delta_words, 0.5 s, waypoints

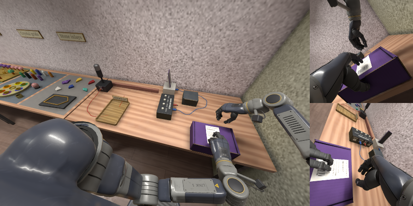R 391 491 362, -1 100 0, -72 0 70, 20, tips 15 27 124, 21 63 125, 4 62 125, -12 60 122, -28 90 109. L 323 544 241, 14 82 56, -20 57 -79, 71, tips 14 -3 124, 24 -89 126, 6 -89 126, -10 -40 66, -22 -39 59. Base. Head 30 44. Camera 627, 0 70 72, 100 0 0

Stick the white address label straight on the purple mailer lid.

R left 4 down 7 away 13 tipaway 0 close 15t500508500i500492500m500489500r500490499l500500500 L right 8 away 34 close 2t501498500i500500500m500500500r500500500l500500500 B500500500
